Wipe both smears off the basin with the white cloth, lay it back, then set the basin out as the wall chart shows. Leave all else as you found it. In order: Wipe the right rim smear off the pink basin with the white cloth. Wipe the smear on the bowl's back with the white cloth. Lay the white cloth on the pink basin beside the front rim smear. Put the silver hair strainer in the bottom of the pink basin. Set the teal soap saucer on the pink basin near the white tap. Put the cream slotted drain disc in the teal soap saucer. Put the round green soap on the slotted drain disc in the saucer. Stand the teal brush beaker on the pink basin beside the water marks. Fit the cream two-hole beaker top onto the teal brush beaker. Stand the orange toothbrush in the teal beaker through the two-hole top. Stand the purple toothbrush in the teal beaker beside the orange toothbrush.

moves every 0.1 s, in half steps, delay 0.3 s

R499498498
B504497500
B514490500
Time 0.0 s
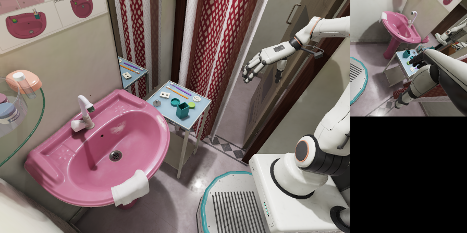C549 R622648444499600499400499497136t521485675i530648677m506649678r482650673l460647646e635549356

B526480500
B536473499
B542468499
B542469500
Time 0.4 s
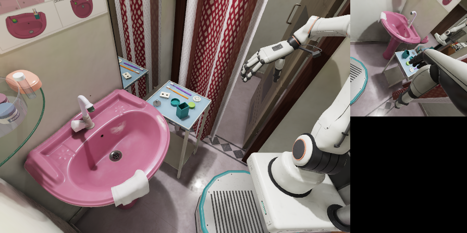C549 R619648446499600499400499497136t521484675i530648677m506649678r482650673l460647646e632549358

B537473500
B527480500
B515489500
hold
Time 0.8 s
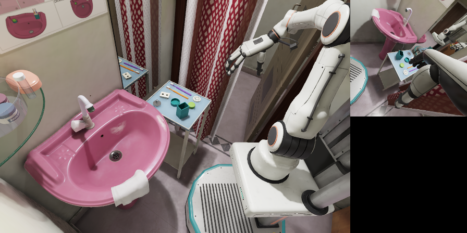C549 R600648459499600499400499497136t521484675i530648677m506649678r482650673l460647646e615549370

hold
hold
hold
hold
